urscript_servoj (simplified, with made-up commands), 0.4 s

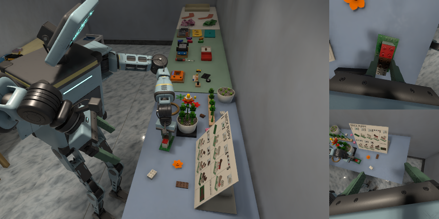R joints -15 142 35 89 -31 56 -24, 529 -245 1322, 40 41 -82, 71 -70 -1, 110. L joints 90 44 -110 101 -105 65 -18, 431 240 839, 1 1 -100, -98 -18 -1, 31. Torso joints 503. Base. Camera 855 -510 1753, -39 67 -63, 88 47 -3
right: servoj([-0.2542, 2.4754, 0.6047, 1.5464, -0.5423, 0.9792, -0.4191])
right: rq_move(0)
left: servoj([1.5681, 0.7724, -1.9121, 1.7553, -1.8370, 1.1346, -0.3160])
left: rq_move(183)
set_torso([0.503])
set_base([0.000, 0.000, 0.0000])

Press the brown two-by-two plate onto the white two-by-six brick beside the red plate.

right: servoj([-0.2580, 2.4776, 0.6062, 1.5417, -0.5413, 0.9798, -0.4209])
left: servoj([1.5646, 0.7698, -1.9124, 1.7480, -1.8347, 1.1337, -0.3198])
left: rq_move(254)
set_torso([0.504])
set_base([0.000, 0.000, 0.0003])
